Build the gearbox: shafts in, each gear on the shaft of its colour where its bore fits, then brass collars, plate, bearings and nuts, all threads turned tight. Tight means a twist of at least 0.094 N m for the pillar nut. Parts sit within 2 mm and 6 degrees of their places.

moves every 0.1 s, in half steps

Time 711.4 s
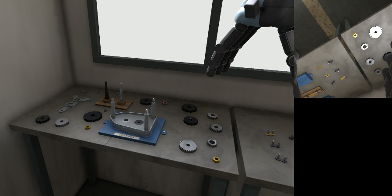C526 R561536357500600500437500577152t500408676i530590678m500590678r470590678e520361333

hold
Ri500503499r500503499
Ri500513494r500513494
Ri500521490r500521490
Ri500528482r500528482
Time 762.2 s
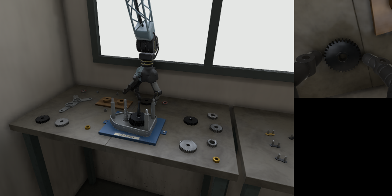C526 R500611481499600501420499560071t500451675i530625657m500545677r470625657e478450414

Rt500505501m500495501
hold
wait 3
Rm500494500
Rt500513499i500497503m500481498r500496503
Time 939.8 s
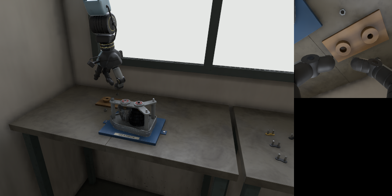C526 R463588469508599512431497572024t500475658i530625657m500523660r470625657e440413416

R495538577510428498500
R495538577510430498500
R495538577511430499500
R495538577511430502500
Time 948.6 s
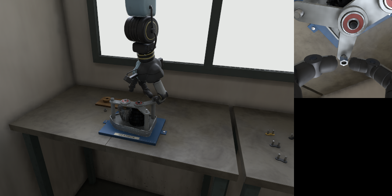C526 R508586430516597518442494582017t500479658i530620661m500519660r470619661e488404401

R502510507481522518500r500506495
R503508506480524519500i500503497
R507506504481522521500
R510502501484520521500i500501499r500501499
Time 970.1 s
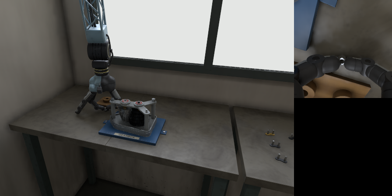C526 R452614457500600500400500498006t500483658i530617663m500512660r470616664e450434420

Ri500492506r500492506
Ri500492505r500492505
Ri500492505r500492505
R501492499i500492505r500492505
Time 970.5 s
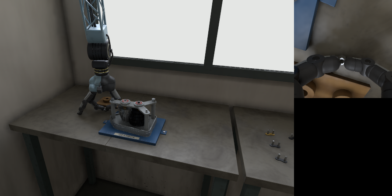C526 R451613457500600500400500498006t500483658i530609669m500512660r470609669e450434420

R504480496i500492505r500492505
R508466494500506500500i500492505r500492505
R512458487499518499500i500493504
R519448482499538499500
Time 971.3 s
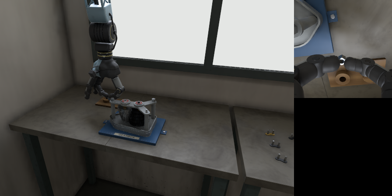C526 R459593449500600501414500550006t500483658i530598676m500512660r470599675e451414416

R533434467497572500500e496434480
R535436464497570500500e500438479
R541438461499570501500e507440477
R546450455500570500500e515448478
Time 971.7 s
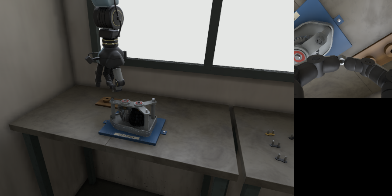C526 R467580442500600501449499586006t500483658i530598676m500512660r470599675e452401411

R550466451500570500500
R553484445499570499500
R557494444497570500500
R558500442499570501500
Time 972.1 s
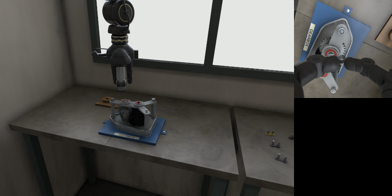C526 R478577431500600500497500600006t500483658i530598676m500512660r470599675e459395408

R558504442500570500500
R558504439500570500500
R557504441500570500500
R558504442499570499500
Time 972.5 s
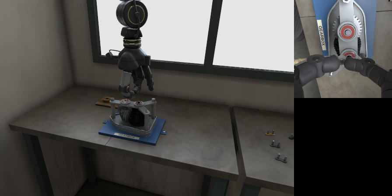C526 R488577421500600500540500592006t500483658i530598676m500512660r470599675e473394404

R558506442497570500500
R553504445500564500500
R546504453500556500500
R534502466500538500500
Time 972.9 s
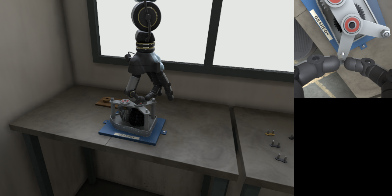C526 R500578409500600500579500561006t500483658i530598676m500512660r470599675e486394398

R514502485500518500500
R501500499
hold
hold
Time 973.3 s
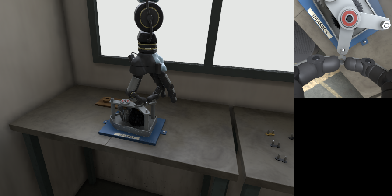C526 R501579408500600500581500558006t500483658i530598676m500512660r470599675e488395397

R500514500500500500500
R500528500
R500530500
R501522501
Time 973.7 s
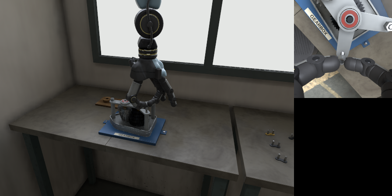C526 R501583408500600500582500558006t500483658i530598676m500512660r470599675e491398398

R500516500
R500514500
hold
R500504500
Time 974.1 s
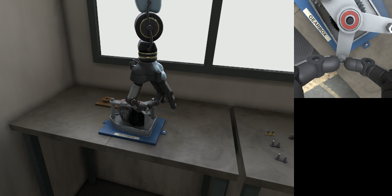C526 R501585408500600500581500558006t500483658i530598676m500512660r470599675e492401398

hold
hold
R500504500500540500500
R500504500500572500500t500503499m500495498
R500504500500560500500t500501500m500498500
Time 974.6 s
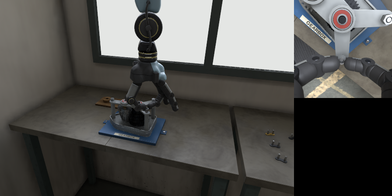C526 R501585408500600500590500543006t500483658i530598676m500512660r470599675e492401398

Rt500499500m500501500
hold
Rt500498500m500502500
hold
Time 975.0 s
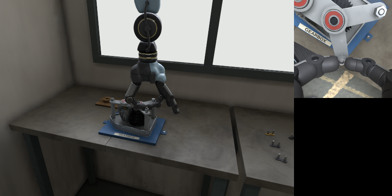C526 R501585408500600500596500527008t500482658i530598676m500513659r470599675e492401398

Rt500496500m500504500
Rt500495500
Rt500497500i500503498m500504500r500503498
Rt500499500i500515491r500514492
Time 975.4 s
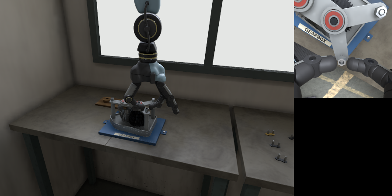C526 R501586408500600500596500527014t500478658i530598676m500516659r470599675e492401398

R500500497t500501500i500517490r500519487
R501508493i500516490r500518487
R498514487i500514490m500501500
R483512477t500501500i500510492r500509493
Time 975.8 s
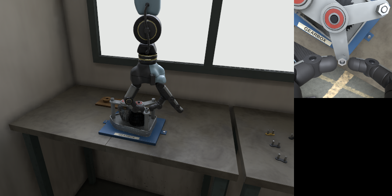C526 R501587407500600500596500527016t500478658i530616664m500518660r470615665e495403397

R469504472i500508493r500508493e568504459
R470498470r500508493e567504456
R486498477r500505496e549502467
R534500498i500503497m500497499r500505496
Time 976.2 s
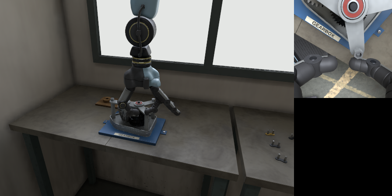C526 R497588402500600500596500527017t500479658i530622660m500520660r470620661e507403390

R574502516i500505496m500499500r500504496
R565498524
R521496522i500504497r500502498
R477498525i500501499
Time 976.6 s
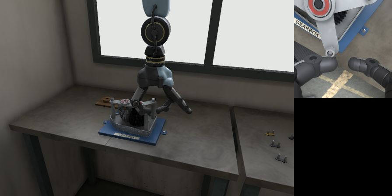C526 R507588405499600500596501527016t500479658i530625657m500518660r470621660e498403396

R460500534r500503497
R479500543r500504496
R515500543
R527500533t500503499r500503497e430514539
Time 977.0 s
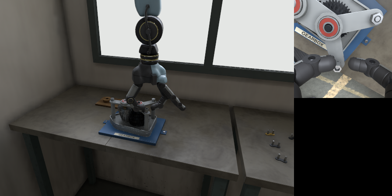C526 R503588412499600500596500527019t500476659i530623658m500518660r470621660e487404402

R518498522t500504499
R467500500t500504499
R426502483r500503497
R435500476t500500499
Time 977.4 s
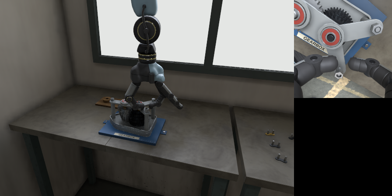C526 R498588413500600500596500527015t500480658i530623659m500518660r470620661e483404404

R479498478t500499500r500503497
R523498478r500503497
R540500468
R522500458r500506494
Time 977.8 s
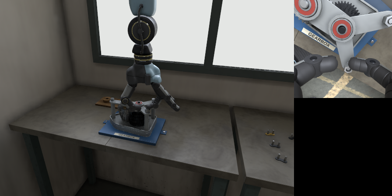C526 R499587409500600500596500527017t500479658i530623659m500520660r470618663e493403398

R487502455
R473500467
R485500478m500497499
R532500497
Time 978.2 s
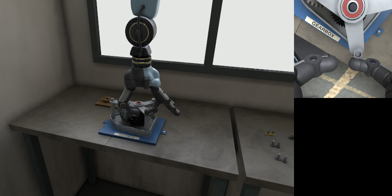C526 R497588402500600500596500527016t500479658i530623659m500519660r470619662e508403389

R574500514
R566498523
R522498523
R478500524
